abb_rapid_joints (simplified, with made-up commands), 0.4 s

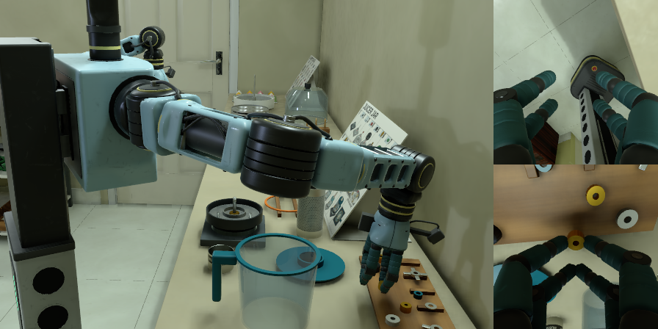R joints 93 82 -106 96 -84 82 -37, 407 -437 53, -11 10 -99, -64 -76 0, 14, tips 19 -15 131, 19 15 131, -19 5 130, -19 -6 130. L joints 123 106 -99 134 -80 112 -32, 289 391 216, 0 0 -100, 47 -88 0, 42, tips 18 29 131, 19 -29 131, -19 -29 131, -19 29 131. Torso joints 678. Base. Camera -199 -992 521, 48 82 -31, 87 -50 2
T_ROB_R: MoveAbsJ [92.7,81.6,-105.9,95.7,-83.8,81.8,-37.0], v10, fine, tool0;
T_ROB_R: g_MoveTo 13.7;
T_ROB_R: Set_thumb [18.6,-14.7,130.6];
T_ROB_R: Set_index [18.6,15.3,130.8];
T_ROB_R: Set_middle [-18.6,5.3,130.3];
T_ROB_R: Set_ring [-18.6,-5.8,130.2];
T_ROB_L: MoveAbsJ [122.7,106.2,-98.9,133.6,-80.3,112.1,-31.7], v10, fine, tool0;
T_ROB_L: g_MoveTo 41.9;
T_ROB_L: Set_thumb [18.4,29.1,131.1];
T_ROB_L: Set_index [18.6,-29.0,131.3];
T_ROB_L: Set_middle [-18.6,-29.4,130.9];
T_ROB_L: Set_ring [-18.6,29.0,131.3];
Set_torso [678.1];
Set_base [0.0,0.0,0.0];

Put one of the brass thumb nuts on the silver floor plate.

T_ROB_R: MoveAbsJ [95.9,83.1,-102.7,99.6,-83.3,88.2,-36.0], v80, fine, tool0;
T_ROB_R: g_MoveTo 0.0;
T_ROB_R: Set_thumb [18.6,-4.5,126.9];
T_ROB_R: Set_index [18.6,-1.0,124.0];
T_ROB_R: Set_middle [-18.6,-8.3,123.4];
T_ROB_R: Set_ring [-18.6,7.2,123.4];
T_ROB_L: MoveAbsJ [122.8,106.3,-98.9,133.6,-80.3,112.1,-31.7], v10, fine, tool0;
T_ROB_L: g_MoveTo 42.5;
T_ROB_L: Set_thumb [18.4,29.1,131.2];
T_ROB_L: Set_index [18.6,-29.2,131.5];
T_ROB_L: Set_middle [-18.6,-30.0,131.3];
Set_base [0.1,-0.1,0.0];
